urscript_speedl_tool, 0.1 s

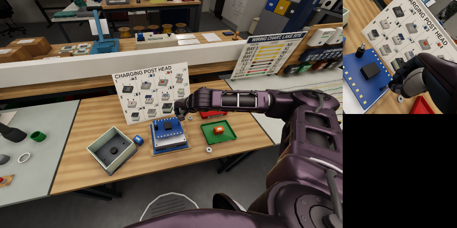R 37 460 356, -1 100 0, -53 0 85, 9, tips 13 27 104, 20 48 106, 6 50 105, -8 34 52, -17 33 47. Base. Head -13 52. Camera 642, 0 78 62, 100 0 0

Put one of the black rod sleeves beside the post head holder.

speedl(in_tool([-0.026, -0.088, -0.142, 0.00, 0.00, 0.00]), a=5)
rq_move(255)
set_thumb([0.000, 0.000, 0.000])
set_index([0.000, 0.000, 0.000])
set_middle([0.000, 0.000, 0.000])
set_ring([0.000, 0.000, 0.000])
set_little([0.000, 0.000, 0.000])
set_base([0.000, 0.000, 0.00])
set_head([0.00, 0.00])
